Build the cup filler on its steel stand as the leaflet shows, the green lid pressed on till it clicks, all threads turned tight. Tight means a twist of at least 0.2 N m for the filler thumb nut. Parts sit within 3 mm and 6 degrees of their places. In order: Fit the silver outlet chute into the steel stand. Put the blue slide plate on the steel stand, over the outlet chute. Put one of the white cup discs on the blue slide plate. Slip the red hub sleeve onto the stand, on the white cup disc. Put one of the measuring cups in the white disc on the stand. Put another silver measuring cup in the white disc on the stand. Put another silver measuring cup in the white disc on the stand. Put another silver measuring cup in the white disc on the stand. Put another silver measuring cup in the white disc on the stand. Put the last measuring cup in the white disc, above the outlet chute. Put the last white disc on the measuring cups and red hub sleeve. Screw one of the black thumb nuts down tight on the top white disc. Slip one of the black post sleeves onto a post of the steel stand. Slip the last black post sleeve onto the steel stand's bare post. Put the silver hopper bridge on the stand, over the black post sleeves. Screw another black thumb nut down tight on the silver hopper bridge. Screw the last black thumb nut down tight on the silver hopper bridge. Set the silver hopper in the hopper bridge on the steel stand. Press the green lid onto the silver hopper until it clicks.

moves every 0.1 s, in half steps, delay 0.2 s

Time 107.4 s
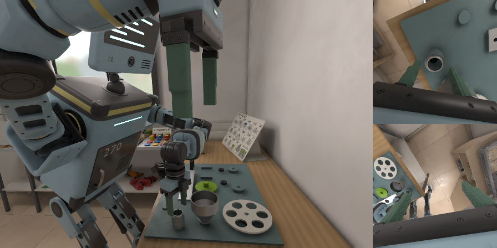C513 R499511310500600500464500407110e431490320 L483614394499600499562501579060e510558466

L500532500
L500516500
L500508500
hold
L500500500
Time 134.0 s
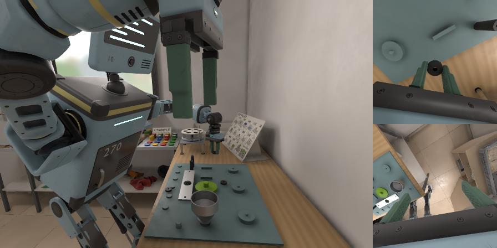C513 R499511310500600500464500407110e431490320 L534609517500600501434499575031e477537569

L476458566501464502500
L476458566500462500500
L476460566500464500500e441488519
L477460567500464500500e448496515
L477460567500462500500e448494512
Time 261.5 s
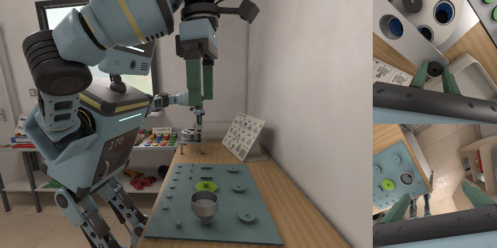C513 R503511338500600500471500404110e434490342 L518587631500600501454499589031e448530599

L500504500501608502500
L500504500501610502500
L499504498503610501500e498506504
L499504498502610499500
L501504497500608500500
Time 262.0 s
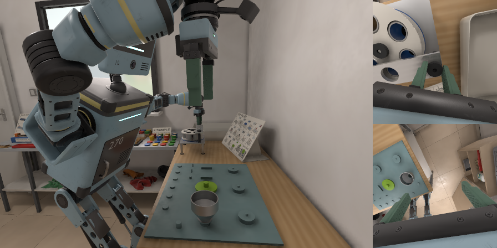C513 R503511338500600500471500404110e434490342 L518587631500600501550499586031e448530599

L499504498501608502500
L499502498500610500500
L499502498500608500500
L498502497500608500500
L498502497500608500500
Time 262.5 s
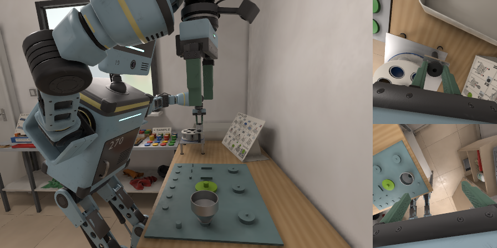C513 R503511338500600500471500404110e434490342 L518587631500600501600500492031e448530599

L498502497500602500500
L498502497500566500500
hold
hold
hold
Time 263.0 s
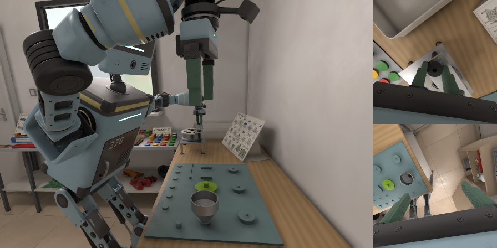C513 R503511338500600500471500404110e434490342 L518587631500600501560501420031e448530599

L496502498501502502510
L496502498501502502508
hold
L500500500
L503502501
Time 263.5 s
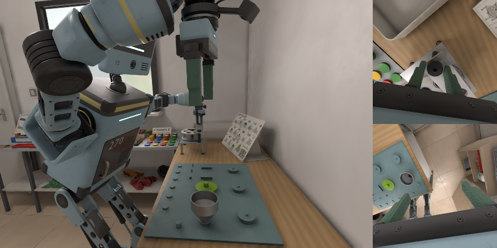C513 R503511338500600500471500404110e434490342 L518587631500600502556502417039e448530599

L501504502
L501504502499474498500
L501502502499432498500
L500502500498402501500e503506501
L500500500498392501500
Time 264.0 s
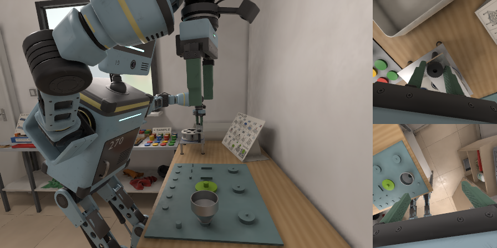C513 R503511338500600500471500404110e434490342 L518588631500600501568501427039e448530599

L500500500500392500500
L498500501500392500500
L500500500500392500500
L500500500500392500500
L500500500500392500500
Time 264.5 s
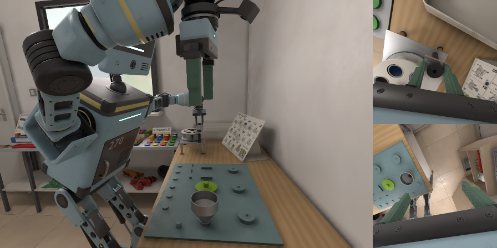C513 R503510338500600500471500404110e434490342 L518588631500600501598500518039e448530599

L500500500500392500500e497506502
L500500500499392498500
L502500499499392498500
L500500500500392500500
L500500500500392500500
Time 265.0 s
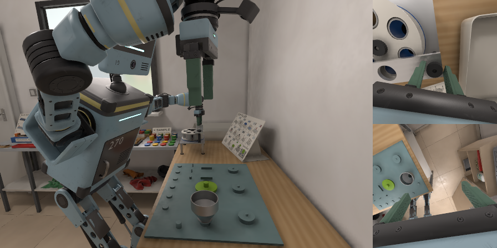C513 R503510338500600500471500404110e434490342 L518588631500600501536499593039e448531599

L500500500500392500500
L500500500500392500500
L500500500500392500500
L500500500500392500500
L500500500500390500500
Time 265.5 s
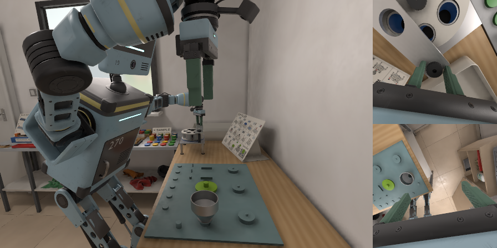C513 R503511338500600500471500404110e434490342 L518588631500600501439499579039e448530599

L500500500499390498500e499506503
L500500500499392498500
L500500500500392500500
L500500500498392501500
L500500500498394501500
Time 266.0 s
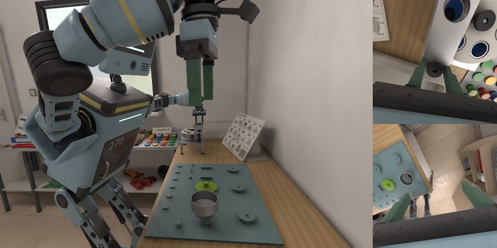C513 R503511338500600500471500404110e434490342 L518588631500600501401500489039e448530599

L500500500500392500500
L500500500500392500500
L500500500500416500500
L500500500500460500500
hold
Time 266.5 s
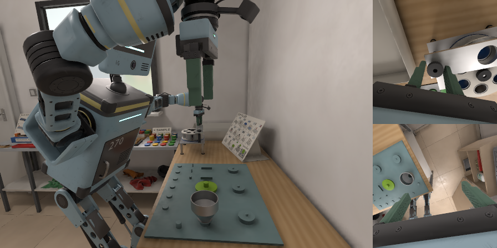C513 R503510338500600500471500404110e434490342 L518588631500600501455501411039e448530599

L500500500
L500500500500500500481
hold
hold
hold
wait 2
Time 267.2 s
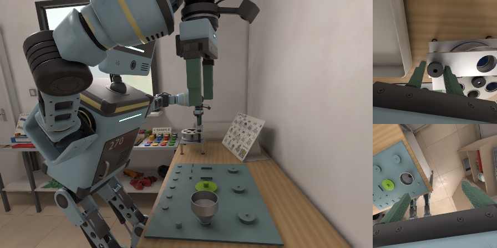C513 R503511338500600500471500404110e434490342 L518588631500600501465501406034e448530599

L500500500500524500500
L500500500500568500500
L500500500500598500500e499506503
L500500500500608500500
L500500500500608500500
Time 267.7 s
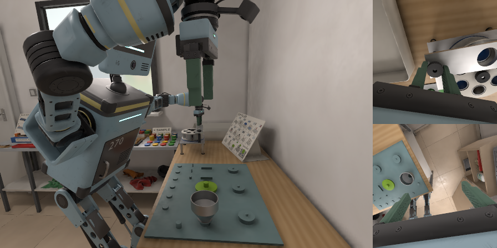C513 R503511338500600500471500404110e434490342 L518588631500600501444501417031e448530599

L500500500500608500500
L500500500500608500500
L500500500500608500500
L500500500502608499500
L500500500502610499500
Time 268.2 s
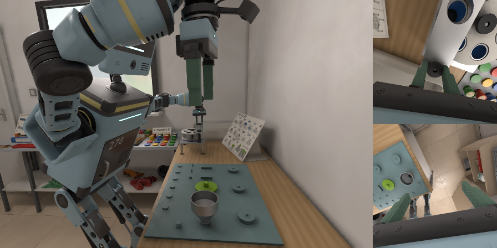C513 R503511338500600500471500404110e434490342 L518588631500600501400500504031e448530599

L500500500500610500500
L498500501500608500500e499506503
L498500501500608500500
L498500501500608500500
L498500501502608499500
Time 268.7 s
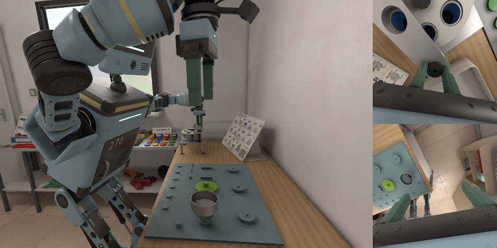C513 R503511338500600500471500404110e434490342 L518588631500600501452499588031e448530599

L498500501502608499500
L498500501502608499500
L498500501503608501500
L498498501503608501500
L499498503502608499500
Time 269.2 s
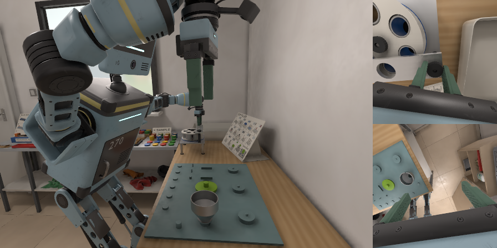C513 R503511338500600500471500404110e434490342 L518588631500600501550499587031e448530599

L499498503502608499500
L499498503502608499500e499504503
L499498503502610499500
L499498503502608499500
L499498503502608499500
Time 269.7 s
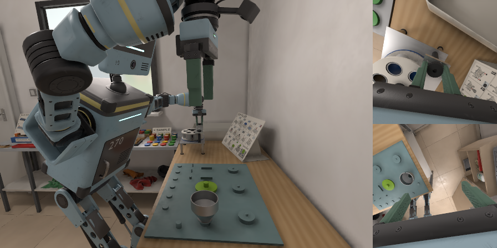C513 R503511338500600500471500404110e434490342 L518588631499600501600501503031e448530599

L499498503502608499500
L499498503502584499500
L501498502500540500500
hold
hold
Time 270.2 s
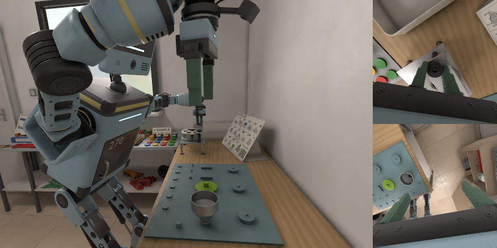C513 R503511338500600500471500404110e434490342 L518588631499600501560501420031e448530599

L501498502502500499510
L501498502502500499508
hold
hold
L500500500499492498500
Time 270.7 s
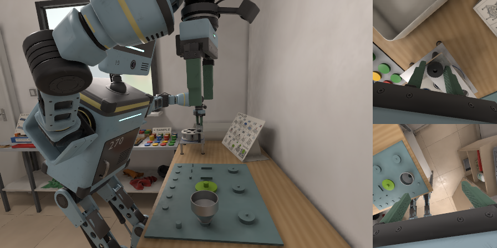C513 R503511338500600500471500404110e434490342 L518588631500600502556501417039e448530599

L500500500499454498500
L500500500500414500500
L500500500498394501500e501508502
L500500500498390501500
L502500499500392500500
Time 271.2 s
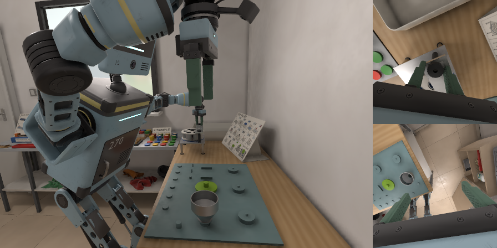C513 R503511338500600500471500404110e434490342 L518588631500600501580501440039e448530599

L499502498500392500500
L500500500499392498500
L498500501500392500500
L500500500500392500500
L500500500500392500500
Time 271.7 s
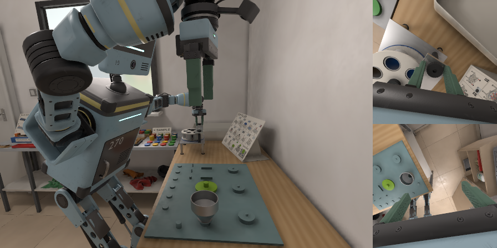C513 R503511338500600500471500404110e434490342 L518588631500600501593500537039e448530599

L500500500500392500500
L500500500500390500500
L500500500499392498500e498506504
L500500500499392498500
L502498499500392500500
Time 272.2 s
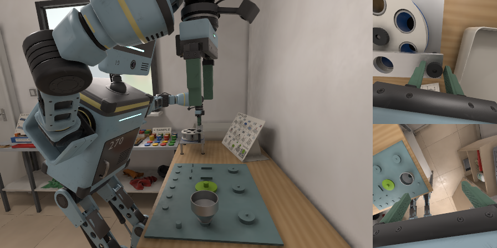C513 R503511338500600500471500404110e434490342 L518588631500600501516499599039e448530599

L500500500500392500500
L500500500500392500500
L498500501498392501500
L500500500500390500500
L500500500500390500500
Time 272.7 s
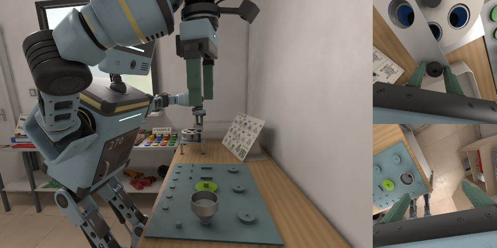C513 R503511338500600500471500404110e434490342 L518588631500600501425499566039e448530599

L500500500500392500500
L500500500500392500500
L502500499499392498500e499506503
L500500500499392498500
L500500500500392500500
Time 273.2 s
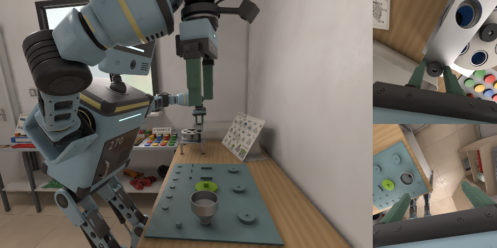C513 R503511338500600500471500404110e434490342 L518588631500600501405500469039e448530599

L498500501498392501500
L500500500498392501500
L500500500500400500500
L502500499500438500500
L500500500500476500500
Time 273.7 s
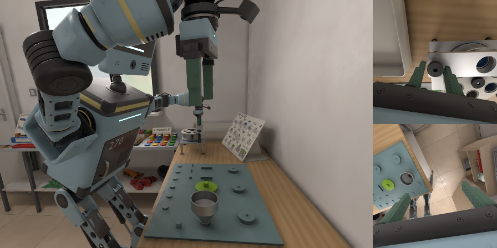C513 R503511338500600500471500404110e434490342 L518588631500600501477501403039e448530599

hold
L500500500500502500481
hold
hold
hold
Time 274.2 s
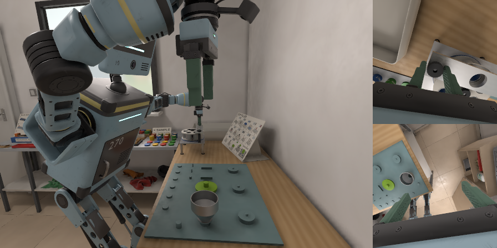C513 R503511338500600500471500404110e434490342 L518588631500600501505501400031e448530599

L500500500500506500500
L500500500500544500500
L500500500500586500500
L500500500500606500500
L500500500500608500500e497506502
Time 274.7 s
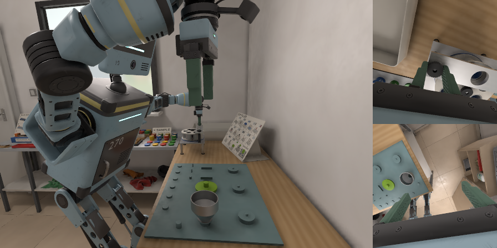C513 R503511338500600500471500404110e434490342 L518588631500600501490501400031e448530599

L500500500500608500500
L500500500500608500500
L500500500500608500500
L500500500500610500500
L500500500502610499500
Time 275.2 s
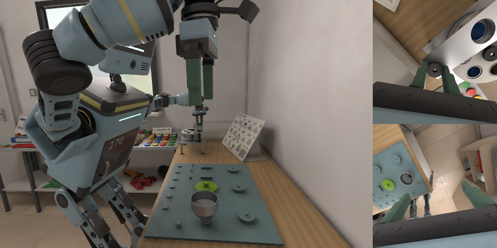C513 R503510338500600500471500404110e434490342 L518588631500600501411500455031e448530599

L500500500502608499500
L500498500500608500500
L500498500500608500500
L498498501502610499500
L498498501502608499500e498506504
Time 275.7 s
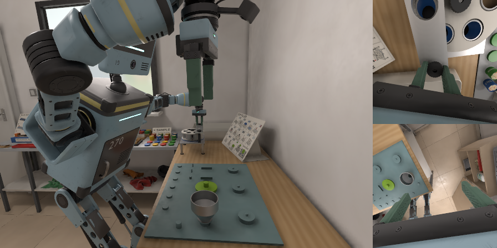C513 R503511338500600500471500404110e434490342 L518588631500600501415499553031e448530599

L498498501500608500500
L500498500500608500500
L498498501502608499500
L498498501502608499500
L498498501501608502500
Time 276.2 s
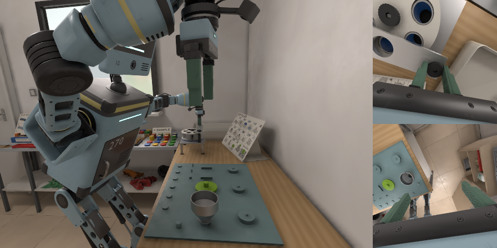C513 R503510338500600500471500404110e434490342 L518588631500600501501499600031e448531599

L498498501503610501500
L498498501502608499500
L498498501502608499500
L499498503502608499500
L499498503502608499500
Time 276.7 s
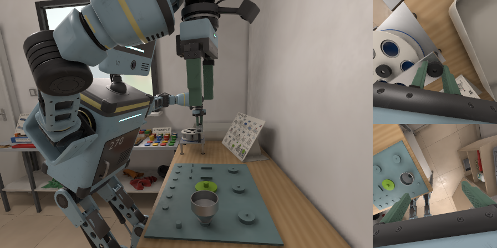C513 R503511338500600500471500404110e434490342 L518588631500600501586500551031e448530599

Re502500499 L499498503502610499500e498506501
L499498503502608499500
L501498502502608499500
L499498503502600499500
L499498503502562499500
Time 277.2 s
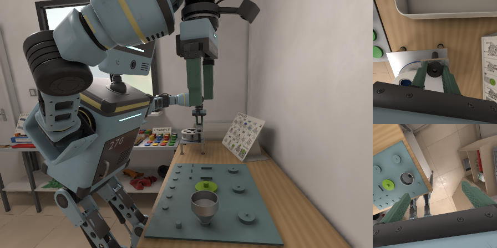C513 R503510338500600500471500404110e434490342 L518589631499600501588501453031e448531599

L499498503500522500500
hold
hold
L501498502500500500510
L501498502500500500508
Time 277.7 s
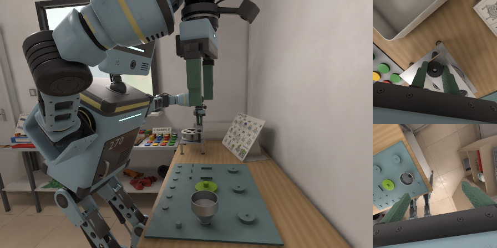C513 R503511338500600500471500404110e434490342 L518589631500600501556501417031e448531599

L500498500
hold
L500500500500490500500
L500500500500454500500
L500500500500414500500
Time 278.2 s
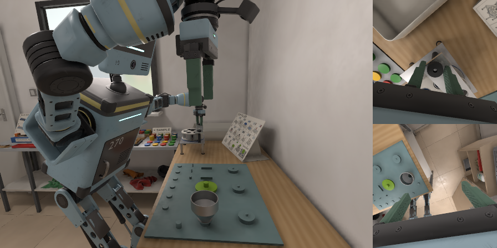C513 R503511338500600500471500404110e434490342 L518588631500600501556501417039e448531599

L500500500500394500500
L500500500500392500500
L500500500500392500500
L500500500499392498500e495504503
L500500500499392498500
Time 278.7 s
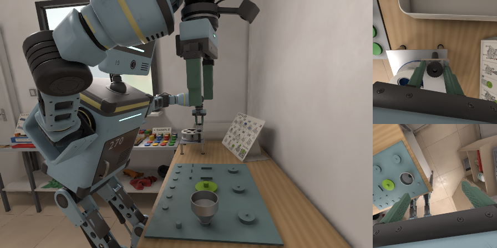C513 R503511338500600500471500404110e434490342 L518588631499600501595501468039e448530599

L500500500500392500500
L500500500500392500500
L500500500500392500500
L500500500500390500500
L500500500500390500500
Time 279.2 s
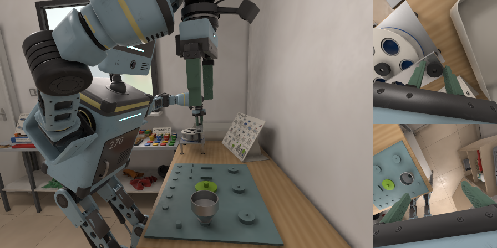C513 R503511338500600500471500404110e434490342 L518588631500600501577499563039e448530599

L500500500500392500500
L500500500500392500500
L500500500499392498500e498506504
L500500500499392498500
L500500500500392500500
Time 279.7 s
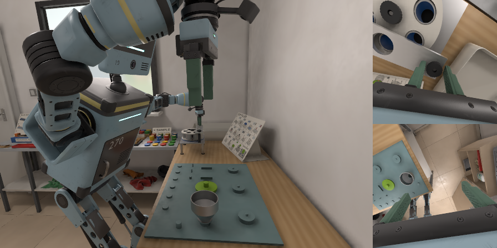C513 R503511338500600500471500404110e434490342 L518588631500600501475499597039e448530599

L500500500498392501500
L502500499500392500500
L500500500500392500500
L500500500500392500500
L500500500500392500500
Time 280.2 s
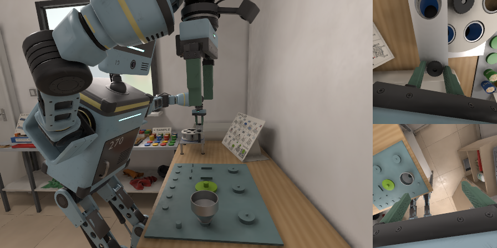C513 R503511338500600500471500404110e434490342 L518588631500600501404500530039e448530599

L500500500500392500500
L500500500499392498500
L500500500499392498500e497504502
L500500500498392501500
L500500500498392501500
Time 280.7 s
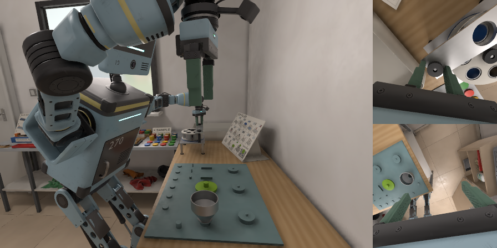C513 R503511338500600500471500404110e434490342 L518588631500600502418501442039e448530599

L500500500500398500500
L500500500500438500500
L500500500500478500500
hold
L500500500500500500481
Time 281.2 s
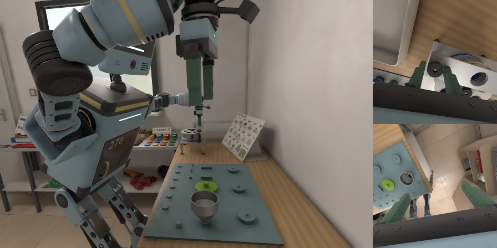C513 R503511338500600500471500404110e434490342 L518588631500600501503501400039e448530599

hold
hold
hold
L498500501500508500500
L498500501500546500500
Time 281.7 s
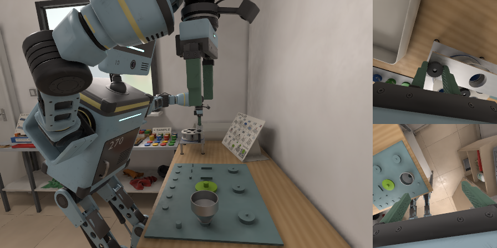C513 R503511338500600500471500404110e434490342 L518588631500600501505501400031e448530599

L498500501500586500500
L498500501500604500500
L498500501500608500500
L498500501500608500500e497506502
L498500501502608499500
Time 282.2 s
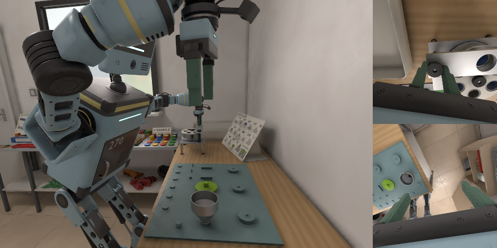C513 R503511338500600500471500404110e434490342 L518588631500600501462501407031e448530599

L498500501502610499500
L499500503502608499500
L499500503502608499500
L499500503502608499500
L499500503502608499500
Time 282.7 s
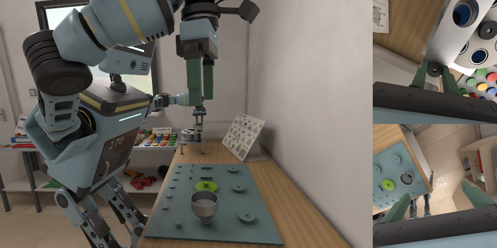C513 R503511338500600500471500404110e434490342 L518588631500600501400500494031e448530599

L499498503502608499500
L499498503502608499500
L499498503502610499500
L501498502502608499500e497504502
L501498502502608499500
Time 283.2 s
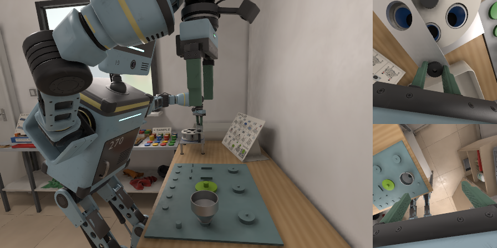C513 R503511338500600500471500404110e434490342 L518588631499600501435499576031e448530599

L501498502500608500500
L500498500500608500500
L500498500502608499500
L500498500502610499500
L500498500502610499500
